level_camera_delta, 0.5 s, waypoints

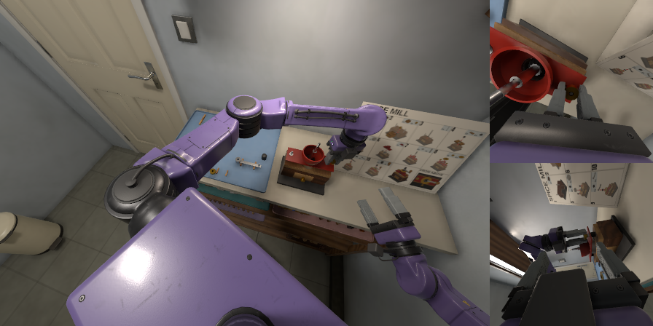R 395 483 174, -14 0 99, 0 100 0, 94. L 334 524 340, 0 100 1, 100 0 2, 25. Base. Head 40 58. Camera 661, 0 85 53, 100 0 0

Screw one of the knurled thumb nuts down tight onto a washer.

R500500500 L501501499500642500476 B500500500
